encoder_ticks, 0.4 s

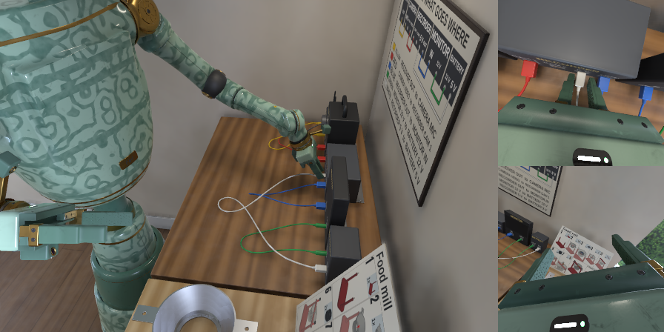R joints -14 42 20 140 -128 44 -57, 418 -272 1277, 87 49 -9, 44 -65 62, 110. L joints 21 34 -24 72 41 -65 50, 526 414 902, 48 15 -87, 30 -95 0, 25. Torso joints 504. Base. Camera 744 -469 1632, -38 69 -62, 89 46 -3
1889,2523,2271,3640,596,2543,1396,110,2292,2438,1776,2873,2514,1309,2617,25,504,0,0,2048

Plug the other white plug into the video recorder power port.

1890,2523,2271,3640,595,2544,1396,110,2231,2490,1801,3034,2554,1204,2703,25,504,0,0,2048
